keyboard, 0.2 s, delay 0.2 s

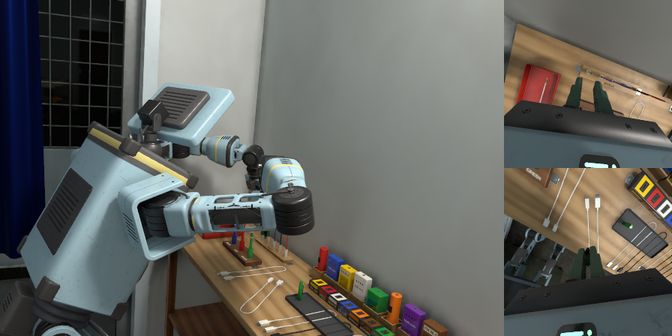R 87 475 1311, 0 100 0, 96 0 -28, 9. L 85 503 1722, 26 94 21, 58 2 -82, 22. Base. Camera 678, 2 21 98, 100 -9 0

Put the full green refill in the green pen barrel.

R> x9
